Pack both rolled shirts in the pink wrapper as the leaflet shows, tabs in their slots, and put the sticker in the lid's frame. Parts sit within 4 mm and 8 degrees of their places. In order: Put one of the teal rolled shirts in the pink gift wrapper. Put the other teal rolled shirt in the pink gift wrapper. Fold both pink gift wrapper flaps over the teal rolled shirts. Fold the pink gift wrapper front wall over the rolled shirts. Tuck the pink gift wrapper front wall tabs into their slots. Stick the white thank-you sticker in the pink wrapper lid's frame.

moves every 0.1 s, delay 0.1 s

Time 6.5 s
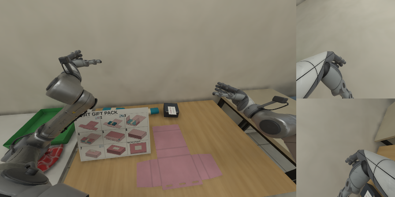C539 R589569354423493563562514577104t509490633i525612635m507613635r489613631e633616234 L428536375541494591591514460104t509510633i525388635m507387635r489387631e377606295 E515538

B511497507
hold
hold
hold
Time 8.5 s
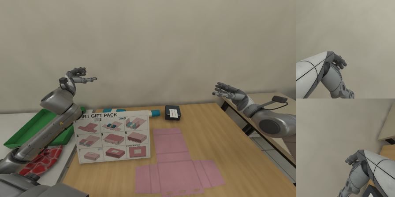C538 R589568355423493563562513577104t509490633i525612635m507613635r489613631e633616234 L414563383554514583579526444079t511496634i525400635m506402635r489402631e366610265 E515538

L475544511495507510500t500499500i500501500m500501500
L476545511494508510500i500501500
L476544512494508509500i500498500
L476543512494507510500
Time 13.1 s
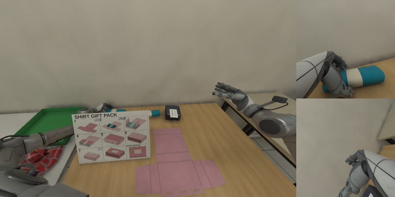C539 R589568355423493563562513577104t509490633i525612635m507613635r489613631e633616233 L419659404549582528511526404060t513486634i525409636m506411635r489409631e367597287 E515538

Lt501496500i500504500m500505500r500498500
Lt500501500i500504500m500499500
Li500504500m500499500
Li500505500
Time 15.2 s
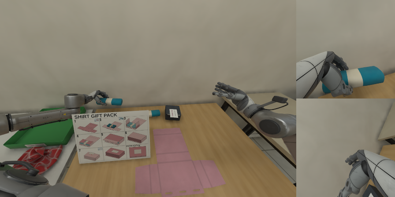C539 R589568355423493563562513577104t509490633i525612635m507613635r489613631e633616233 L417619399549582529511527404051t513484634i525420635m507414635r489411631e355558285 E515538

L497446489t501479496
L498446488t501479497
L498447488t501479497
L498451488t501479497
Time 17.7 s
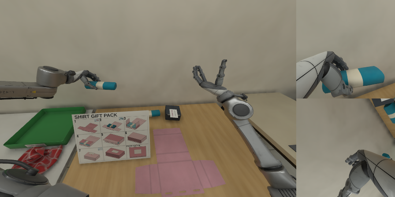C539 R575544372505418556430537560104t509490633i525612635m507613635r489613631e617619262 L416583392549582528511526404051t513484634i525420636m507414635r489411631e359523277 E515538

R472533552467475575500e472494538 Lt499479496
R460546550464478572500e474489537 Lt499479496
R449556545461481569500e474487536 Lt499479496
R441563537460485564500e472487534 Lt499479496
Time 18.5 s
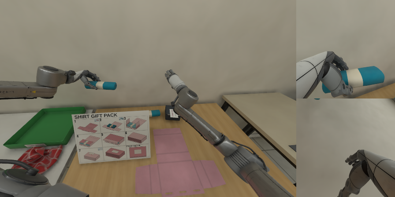C539 R536592406509556582454429554104t509490633i525612635m507613635r489613631e593612288 L416583392549582528511526404051t513484634i525420636m507414635r489411631e359523276 E515538

R450550492467505530500e479486520 Lt499479496
R458542489472506523500e481487517 Lt499479496
R467534488477506517500e484489514 Lt499479496
R476525488482506511500e487491510 Lt499479496
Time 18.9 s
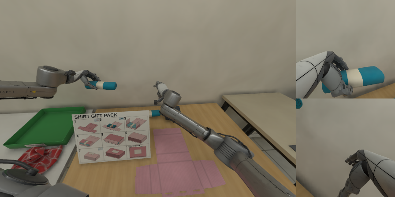C539 R514614402484585551486447584104t509490633i525612635m507613635r489613631e586608295 L416583392549582528511526404051t513484634i525420636m507414635r489411631e359523276 E515538

R485516491488504507500e490494507 Lt499479496
R493507495494502503500e494496505 Lt499479496
Lt499479496
R501499498499500500500 Lt499479496
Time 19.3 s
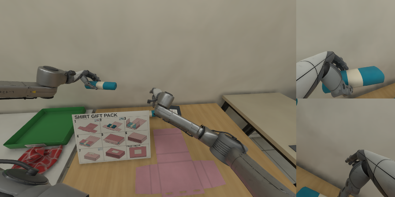C539 R508620399479590538494460591104t509490633i525612635m507613635r489613631e584606297 L416583392549582528511526404051t513484634i525420636m507414635r489411631e360523276 E515538

Lt499479496
Lt499479496
Lt499479496
Lt499479496
R502498498 Lt498479496
R502497498 Lt498479496
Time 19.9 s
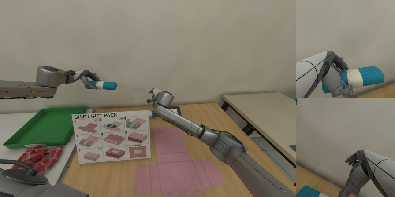C539 R508620399479590538494460592104t509490633i525612635m507613635r489613631e584606297 L416582392549582528511526404051t513484634i525420636m507414635r489411631e360523276 E515538

Lt498479496
Lt498479496
Lt498479496
R500500498t500501500i500499500m500499500r500499500 Lt498479496
R500510498t501504501i500496501m500495500r500495500 Lt498479496
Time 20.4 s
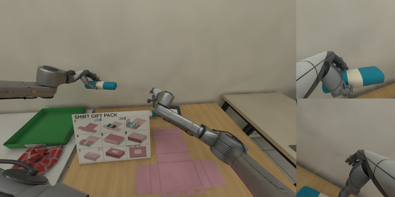C539 R509620398479590538494460592104t509490633i525612635m507613635r489613631e584606297 L416582392549582528511526404051t513484634i525420636m507414635r489411631e359523276 E515538

R501523498t501507500i500493500m500492500r500492500 Lt498479496
R501537499t501509500i500491500m500490500r500490500 Lt498479496
R500545498501500501500t502510500i500490500m500490500r500490500e491520487 Lt498479496
R500544498t500502500i500499500m500499500r500495500 Lt498479496
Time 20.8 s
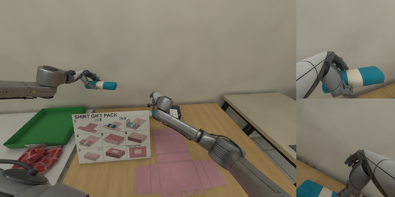C539 R508634398479590538494460592084t510501634i525601635m506601635r489602631e582613292 L416582392549582528511526404051t513484634i525420636m507414635r489411631e359523276 E515538

R501536498t501515501i500492501m500495500r500495500 Lt498479496
R500522498t500503500i500498500m500498500r500498500 Lt498479496
Rt500502500i500497500m500495500r500497500 Lt498479496
Rt500501500m500498500 Lt498479496
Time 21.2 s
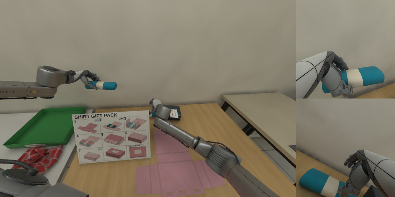C539 R508645398478590538495460591074t511507634i525597636m506598635r489597631e579617289 L416583392549582528511526404051t513484634i525420636m507414635r489411631e359523276 E515538

Rt501516499i500493500m500495500 Lt498479496
R502500499t500499500i500500499m500499500 Lt498479496
R501506499i500500499 Lt498479496
R501514499i500503500 Lt498479496
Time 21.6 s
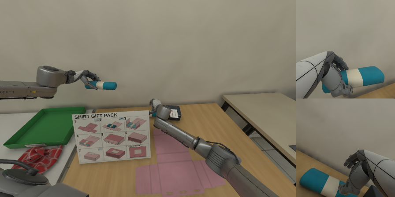C539 R508646398478590538495460591069t512510634i525595635m506595635r489596631e579618289 L416583392549582528511526404051t513484634i525420636m507414635r489411631e359523276 E515538

R500519498 Lt498479496
R500521498 Lt498479496i500511498
R500522498 Lt497479496
R501520499e492505497 Lt497479496
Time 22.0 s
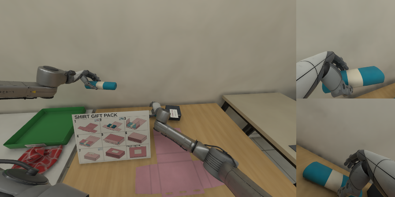C539 R508655398479590538495460591073t511506634i525596636m506595635r489596631e576621286 L416583392549582528511526404051t513484634i526420636m507414635r489411631e359523276 E515538

R501513499 Lt497479496i499511498
Lt497479496
Lt497479496
Lt497479496
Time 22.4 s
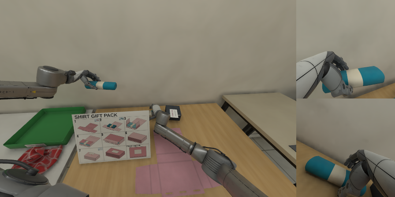C539 R508659398478590538495460591073t511506634i525596636m506595635r489596631e575622286 L416583392549582528511526404051t513484634i526420636m507414635r489411631e359523276 E515538

Rm500499500r500499500 Lt497479496
Rt501503500i500497500m500495500r500495500 Lt497479496
Ri500496500 Lt497479496
Ri500496500m500495500r500495500 Lt497479496
Rt501503500i500496500m500495500r500495500 Lt497479496
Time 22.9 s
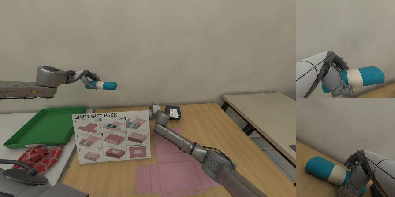C539 R508659398478590538495460591067t512509634i525593636m506591635r489592631e575622286 L416583392549582528511526404051t513484634i526420636m507414635r489411631e359523276 E515538

Rt501504500i500496500m500495500r500495500 Lt497479496
Ri500496500m500495500r500495500 Lt497479496
Rt501504500i500495500m500495500r500495500 Lt497479496
Rt501504500i500495500m500495500r500495500 Lt497479496
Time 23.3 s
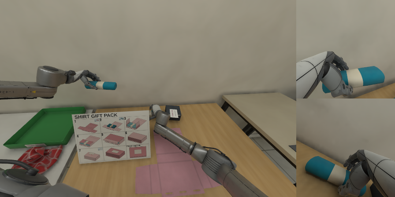C539 R508658398478590538495460591057t512513634i525587636m506584635r489585631e575622286 L416583392549582528511526404051t513484634i526420636m507414635r489411631e359523276 E515538

Rt501504500i500495500m500499500r500499500 Lt497479496
Rt500499500i500495500r500501500 Lt497479496
Ri500494500m500501500 Lt497479496
Ri500494500 Lt497479496
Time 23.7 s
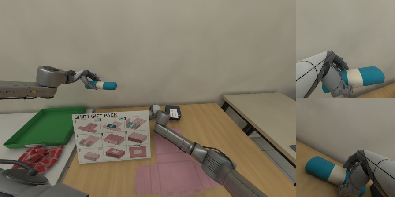C539 R508658398478590538495460591054t512512634i525581636m506584636r489585631e575622286 L416583392549582528511526404051t513484634i526420636m507414635r489411631e359523276 E515538

Rt500507499i500497499m500498499r500499500 Lt497479496r501502500
Rt501515499i499494499m500495499r500498500 Lt497479496
Rt502522497i499489498m500494499r500497500 Lt497479496
Rt501521497i499488498m500494499 Lt497479496
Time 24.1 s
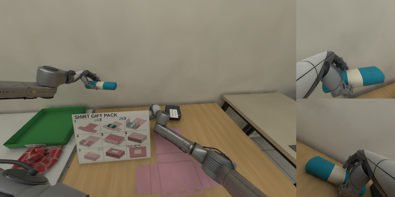C539 R508658398478590538495460591051t513515634i525580636m506583635r489585632e575622286 L416583392549582528511526404051t513484634i526420636m507414635r490411631e359523276 E515538

R501490499t501521496i499486497m500492498r500496499 Lt497479496
R501479499t501521497 Lt497479496
R501469502t501521497i499487497 Lt497479496
R503465505t501522497i499489498 Lt498479496
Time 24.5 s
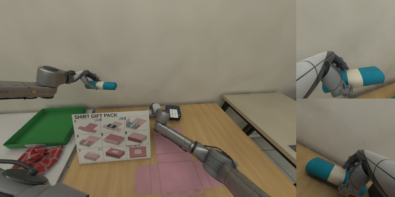C539 R508652399478590538495460591049t513515634i525579635m506582635r489583631e577620287 L416583392549582528511526404051t513484634i526420636m507414635r490411631e359523276 E515538

R505465516t501522497e504476520 Lt498479496
R508469527t501522497 Lt498479496
R510475530t501522497 Lt498479496
R509481526t501522497 Lt498479496
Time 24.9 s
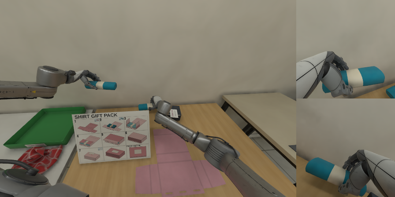C539 R511640408478590538495460591049t513515634i525579635m506582635r489583631e578610295 L416583392549582528511526404051t513484634i526420636m507414635r490411631e359523276 E515538

R506488515t501522497 Lt498479496
Rt501522497 Lt498479496
R501498499t501522497 Lt498479496
Rt501522496 Lt498479496
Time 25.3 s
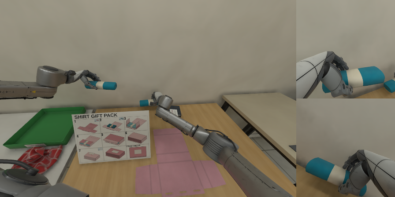C539 R512637413478590538495460591049t513515634i525579635m506582635r489583631e577607298 L416583392549582528511526404051t513484634i526420636m507414635r490411631e359523276 E515538

Rt500522496 Lt498479496
R500495498t500522496e498494502 L499495496t498479496e500498501
R500487498t500522497e498487502 L500487496t498479496e500490501
R501478498t500522497e498479502 L500478496t498479496e500482500
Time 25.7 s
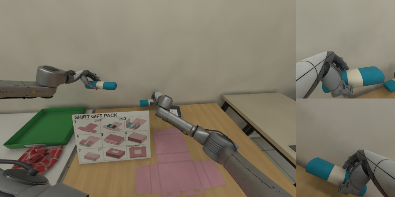C539 R512637412479590538495460591049t513515634i525579635m506582635r489583631e577607298 L416582392549582528511526404051t513484634i526420636m507414635r490411631e360522276 E515538

R502472498t500522496e498475502 L500473495t498479496r499502499e500478500
R501470498t500522496e498474502 L500471496t498479496e500476500
R501473499t500522496e498475502 L499474496t498479496e500478501
R500479499t500522496e497477501 L499479496t498479496e499481501
